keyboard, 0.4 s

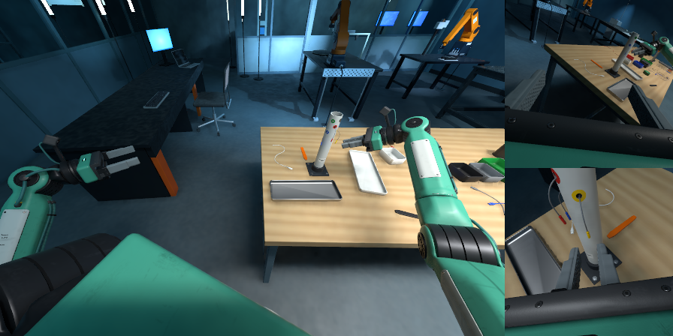R 390 407 581, -71 55 44, 53 1 85, 22. L -379 334 414, 79 7 61, 61 -21 -76, 110. Base. Camera 595, 0 69 73, 100 0 0

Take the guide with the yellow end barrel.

R> a21 f12 w16 q1
